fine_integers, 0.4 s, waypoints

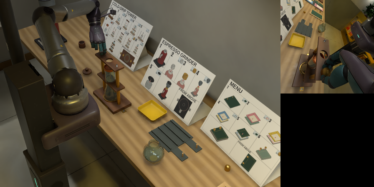R 416 356 287, 2 0 -100, -38 -93 -1, 18, tips 15 27 124, 24 59 125, 7 61 125, -10 43 56, -22 42 51. Base. Camera -358 -1049 1377, 44 61 -65, 81 -59 0
41639,35579,28748,-30777,6017,-238,1777,1527,2730,12445,2438,5892,12527,700,6121,12502,-995,4291,5614,-2184,4162,5099,0,0,0

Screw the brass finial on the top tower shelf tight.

41461,35650,28861,-29459,10769,-70,343,1527,3883,12144,2238,5395,12327,600,5422,12202,-1017,4240,5577,-2142,4150,5119,-1,-18,2
